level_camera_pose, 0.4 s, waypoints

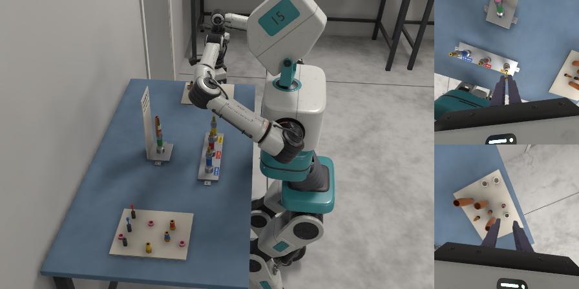R 12 1048 1923, 0 100 0, 60 0 80, 36. L -2 967 1489, 0 100 0, -39 0 92, 9. Base. Camera 2008, 1 62 78, 100 -1 0
R503762731500600500560500580036 L500742622500600500461500592009 B500500500

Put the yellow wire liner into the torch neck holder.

L500743622500600500461500592006
